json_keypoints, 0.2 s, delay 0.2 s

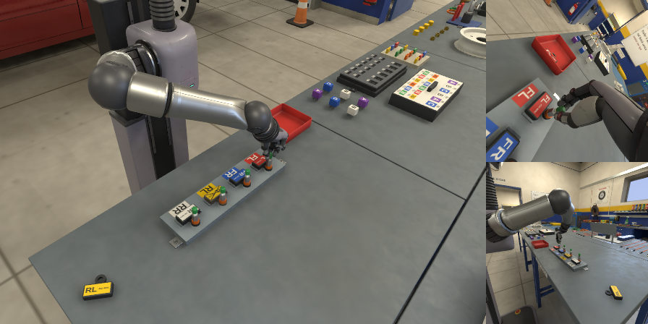R 450 22 925, -1 0 -100, -3 100 0, 9, tips 12 27 105, 20 47 106, 6 49 105, -8 36 47. Base. Camera 852 -548 1524, -49 55 -68, 72 69 4
{"arm": {"points": [450.4, 22.2, 1045.0, 450.1, 8.1, 925.0, 449.2, 36.6, 925.0], "thumb": [11.9, 26.7, 104.8], "index": [19.6, 46.9, 105.5], "middle": [5.8, 48.8, 105.4], "ring": [-8.2, 35.7, 47.2]}, "base": [0.0, 0.0, 0.000]}

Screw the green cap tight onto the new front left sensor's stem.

{"arm": {"points": [450.3, 22.0, 1045.5, 464.9, 6.7, 925.5, 435.5, 36.5, 925.5], "thumb": [12.8, 22.2, 104.8], "index": [19.7, 57.0, 105.6], "middle": [5.8, 56.4, 105.4], "ring": [-8.2, 34.2, 51.7]}, "base": [-0.1, -0.1, 0.000]}
